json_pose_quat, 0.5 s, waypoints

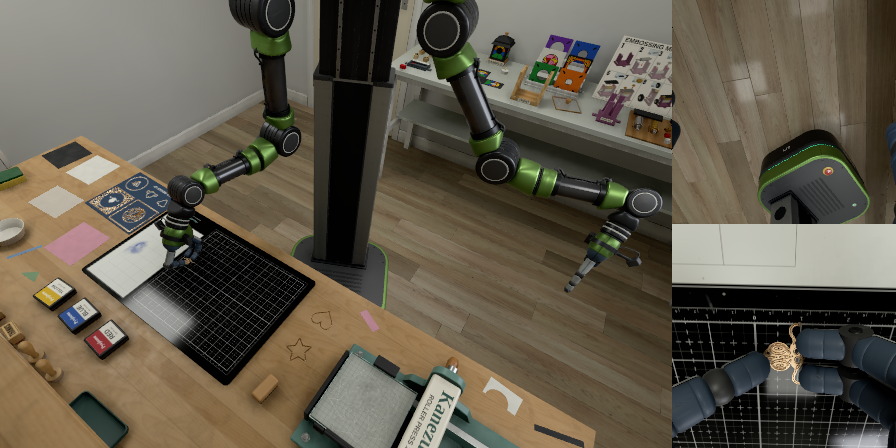R 415 -413 6, 1 0 -100, -95 32 -1, 15, tips 0 -17 128, 12 15 131, -12 15 131. L 311 716 86, 1 1 -100, 76 -65 0, 126, tips 0 75 145, 12 -74 147, -12 -74 147. Base. Camera 1044 95 898, -70 -8 -71, -15 99 4
{"right": {"position": [0.415, -0.413, 0.006], "rotation": [0.002, -0.584, 0.812, -0.004], "gripper": 0.015, "thumb": [0.000, -0.017, 0.128], "index": [0.012, 0.015, 0.131], "middle": [-0.012, 0.015, 0.131]}, "left": {"position": [0.311, 0.716, 0.086], "rotation": [0.002, -0.907, -0.421, -0.007], "gripper": 0.126, "thumb": [0.000, 0.075, 0.145], "index": [0.012, -0.074, 0.147], "middle": [-0.012, -0.074, 0.147]}, "base": [0.000, 0.000, 0.000]}

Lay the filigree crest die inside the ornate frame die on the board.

{"right": {"position": [0.413, -0.412, 0.018], "rotation": [0.000, -0.584, 0.812, 0.000], "gripper": 0.000, "thumb": [0.000, -0.012, 0.126], "index": [0.012, 0.011, 0.129], "middle": [-0.012, 0.011, 0.129]}, "left": {"position": [0.311, 0.716, 0.087]}}
